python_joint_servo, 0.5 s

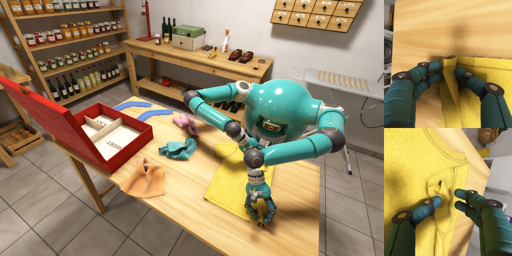R joints 107 66 -72 116 125 -55 -52, 390 4 38, -32 64 -70, -30 64 71, 21, tips 0 -19 145, 12 19 147, -12 19 147. L joints 132 29 -101 59 -97 89 -33, 684 87 27, 31 44 -84, 7 -89 -44, 22, tips 0 20 145, 12 -19 146, -12 -19 146. Torso joints 332. Base. Camera 1116 -7 714, -68 -37 -63, -51 86 5
right.servo_j([1.869, 1.145, -1.248, 2.030, 2.181, -0.967, -0.913])
right.gripper.move(0.021)
right.move_thumb(0.000, -0.019, 0.145)
right.move_index(0.012, 0.019, 0.147)
right.move_middle(-0.012, 0.019, 0.147)
left.servo_j([2.310, 0.501, -1.763, 1.023, -1.695, 1.549, -0.577])
left.gripper.move(0.022)
left.move_thumb(0.000, 0.020, 0.145)
left.move_index(0.012, -0.019, 0.146)
left.move_middle(-0.012, -0.019, 0.146)
torso.move(0.332)
base.move(0.000, 0.000, 0.000)

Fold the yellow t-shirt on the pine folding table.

right.servo_j([1.966, 1.135, -1.315, 2.055, 2.100, -0.992, -0.807])
right.move_index(0.012, 0.018, 0.147)
left.servo_j([2.297, 0.537, -1.725, 1.038, -1.665, 1.512, -0.593])
left.move_thumb(0.000, 0.021, 0.145)
left.move_index(0.012, -0.020, 0.146)
torso.move(0.334)
